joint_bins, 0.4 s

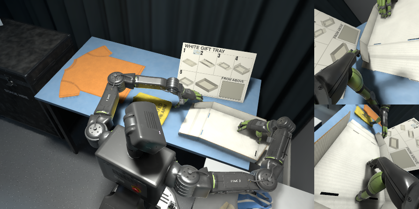R joints 76 62 -63 63 115 -91 -75, 502 -404 815, 1 3 -100, 20 98 3, 96, tips 15 -12 123, 21 106 124, 4 107 125, -12 107 122, -28 105 102. L joints 94 22 -90 92 -104 58 -152, 525 -34 822, 1 1 -100, -70 72 -1, 96, tips 16 36 106, 21 -131 106, 4 -131 108, -13 -131 104, -31 -125 83. Torso joints 231. Base. Camera -324 -269 1892, 56 29 -78, 48 -88 1

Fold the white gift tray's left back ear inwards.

129 127 128 127 128 128 128 255 128 128 128 128 128 128 128 128 128 128 128 128 128 128 128 133 117 127 146 114 138 168 255 128 128 128 128 129 128 128 128 128 128 128 128 128 128 128 128 128 128 128
